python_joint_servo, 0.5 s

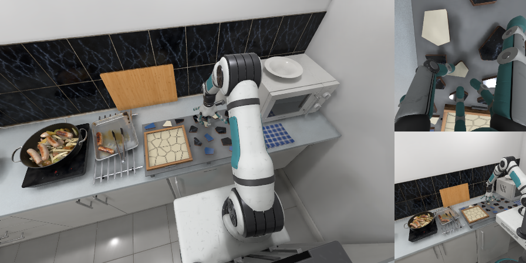R joints 5 47 93 0 41 -142, 635 -51 105, -1 0 -100, -73 68 1, 45, tips 0 -31 147, 111 -36 131, 18 25 147, -18 25 147, -113 -36 129. Torso joints 861. Base. Camera 15 169 898, 57 -14 -81, -24 -97 0
arm.servo_j([0.090, 0.820, 1.616, 0.001, 0.710, -2.484])
arm.gripper.move(0.045)
arm.move_thumb(0.000, -0.031, 0.147)
arm.move_index(0.111, -0.036, 0.131)
arm.move_middle(0.018, 0.025, 0.147)
arm.move_ring(-0.018, 0.025, 0.147)
arm.move_little(-0.113, -0.036, 0.129)
torso.move(0.861)
base.move(0.000, 0.000, 0.000)

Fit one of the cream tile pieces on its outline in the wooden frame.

arm.servo_j([0.089, 0.851, 1.611, -0.003, 0.679, -2.507])
arm.gripper.move(0.046)
arm.move_index(0.113, -0.037, 0.129)
